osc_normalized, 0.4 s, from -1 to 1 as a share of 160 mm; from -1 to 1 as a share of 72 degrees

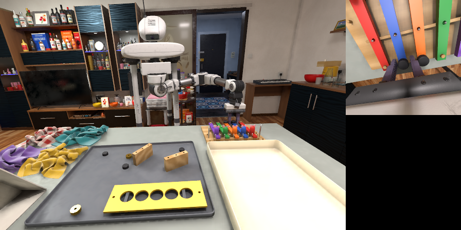R 542 406 40, 0 0 -100, -25 -97 0, 35. Base. Camera 1324 -145 411, -92 21 -33, 23 97 -4

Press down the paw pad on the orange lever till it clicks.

[0.000, 0.000, 0.025, 0.000, 0.000, 0.000, 0.37, 0.000, 0.000, 0.000]
